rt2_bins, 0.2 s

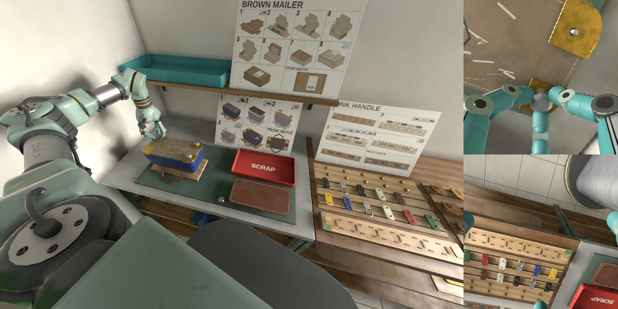R 330 -347 1117, 0 0 -100, 0 100 0, 142, tips 0 -82 147, 71 41 147, -71 41 147. L 402 621 957, 0 0 -100, -93 37 0, 19, tips 0 18 146, 15 -8 146, -15 -8 146. Base. Camera 94 42 1412, 59 35 -72, 50 -86 0

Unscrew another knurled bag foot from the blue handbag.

0 128 128 128 128 128 128 0 128 128 128 128 128 128 128 128 128 128 128 128 129 128 173 248 128 132 130 133 124 132 122 125 132 128 128 128
